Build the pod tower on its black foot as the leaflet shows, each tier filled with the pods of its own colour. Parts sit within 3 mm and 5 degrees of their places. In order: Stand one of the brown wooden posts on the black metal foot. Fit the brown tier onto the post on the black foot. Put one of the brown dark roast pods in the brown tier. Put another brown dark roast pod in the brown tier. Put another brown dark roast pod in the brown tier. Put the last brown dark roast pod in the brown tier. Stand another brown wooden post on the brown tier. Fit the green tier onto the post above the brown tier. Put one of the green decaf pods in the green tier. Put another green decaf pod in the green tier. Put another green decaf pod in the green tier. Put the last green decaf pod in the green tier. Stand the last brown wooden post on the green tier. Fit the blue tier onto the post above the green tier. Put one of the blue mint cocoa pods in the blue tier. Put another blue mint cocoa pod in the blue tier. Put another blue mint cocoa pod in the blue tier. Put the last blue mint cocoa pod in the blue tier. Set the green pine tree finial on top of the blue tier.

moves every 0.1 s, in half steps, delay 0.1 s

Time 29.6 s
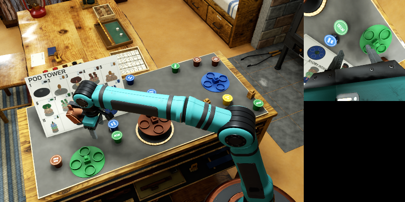C548 R430743421501600501480501402068

R349516412498490502500
R353520412500490502500
R364528418500490502500
R381534430500492500500
R415536450
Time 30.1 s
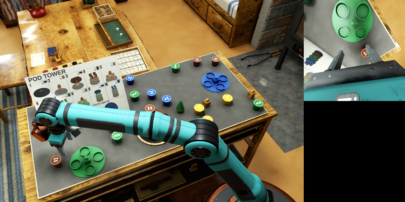C548 R399747404500600500487500401068

R450534470498496500500
R478524484
hold
R500502498500500502500
hold
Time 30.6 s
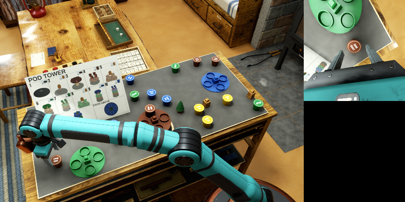C548 R388754397500600500490500400068

hold
hold
hold
R504516502
R504532502
R504546502
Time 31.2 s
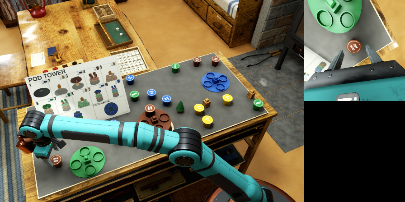C548 R388754397500600500490500401068

R504546500
R504536500
R504524500
hold
hold
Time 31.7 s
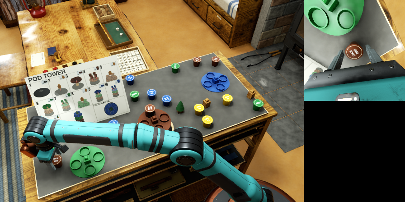C548 R388764397500600500490500401068

R502498500
R502496500500500500480
hold
hold
hold
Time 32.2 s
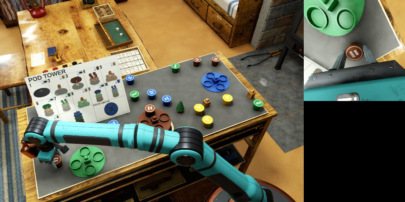C548 R388764397500600500490500401050

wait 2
R502478500
R506458501
R529432511500496500500
R561418524500490500500
R601414543500484500500
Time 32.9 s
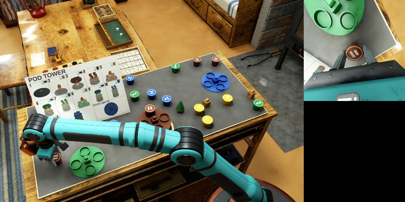C548 R390758398500600500491500400050

R629424554500480500500
R648444562500478500500
R656458566500476500500
R660468567500476500500
R662472568500474500500
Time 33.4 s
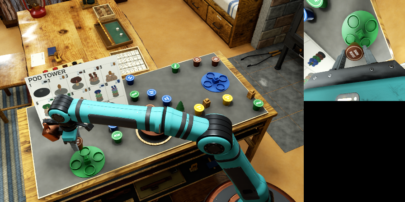C548 R416745410500600500505500400050

R662474568500474500500
R662474568500474500500
R662474569500476500500
R660474568500476500500
R661476569500476500500
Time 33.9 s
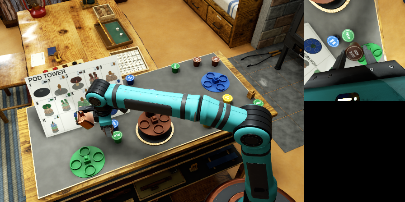C548 R448741424499600500523500403050

R660478568500476498500
R650488563502478499500
R632500554503480499500
R596514540501484498500
R559522524
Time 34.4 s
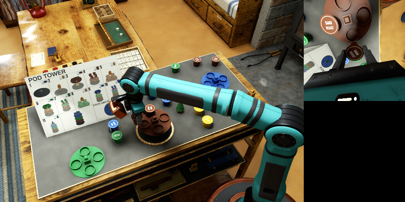C548 R478738437499600500538500408050

R529518513
hold
hold
hold
hold
R503512499
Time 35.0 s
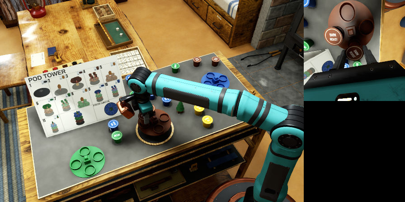C548 R483742439500600500541500409050

R503524499
R503532499
R503530499
R503520499
R503514499
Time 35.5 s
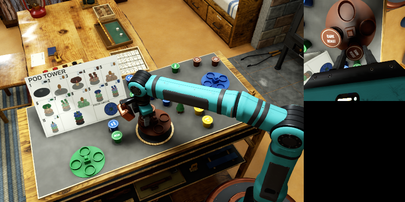C548 R483746439500600500541500409050

hold
R503502499501500503515
hold
hold
R502496501500500500500
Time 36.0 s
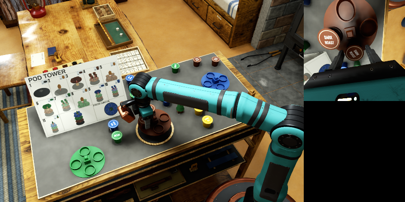C548 R483748439500600500541500409065

hold
hold
hold
hold
R503480499
R504462502
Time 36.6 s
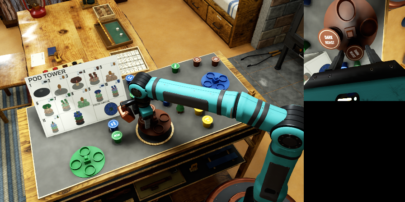C548 R483748439500600500541500409065

R511446514
R525442533500502500500
R545454571500504500500
R567472605500508500503
R582490630500510500500
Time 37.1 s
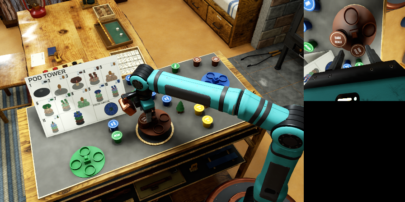C548 R487739446500600500540500408065

R589502643500510500500
R592508646500510500500
R594512649500510500500
R595512649503510499500
R595514649503510499500
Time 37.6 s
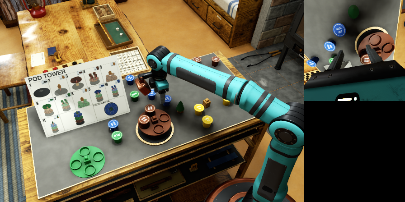C548 R502740471499600499534499406068

R592514648503510499500
R594514649503510499500
R593514649503510499500
R593514649501510498500
R593512649500510500500
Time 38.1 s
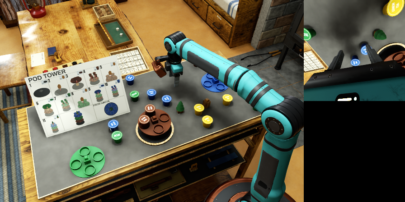C548 R521743502499600500527500404068

R592514649500510500500
R593514647502510499500
R592514648502510499500
R592514648502510498500
R592518648502508498500
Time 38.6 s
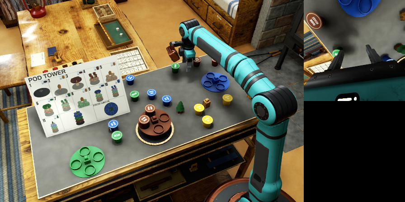C548 R539745532499600499520500402068

R584526635502508498500
R572532617500508498500
R551536582
R531534549
R515524522
